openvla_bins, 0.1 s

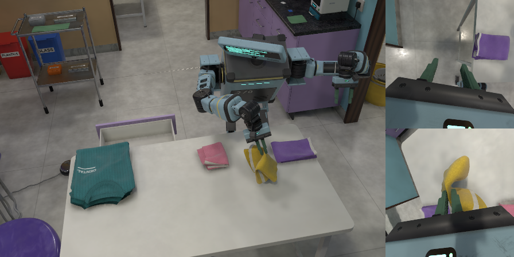R 315 101 1666, 36 85 38, -93 32 16, 9. L 748 -137 1862, 3 94 33, -100 1 5, 55. Base. Camera 2172, -5 -76 -65

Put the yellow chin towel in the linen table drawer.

118 123 132 130 127 126 14 128 128 128 128 128 128 127 128 128 128
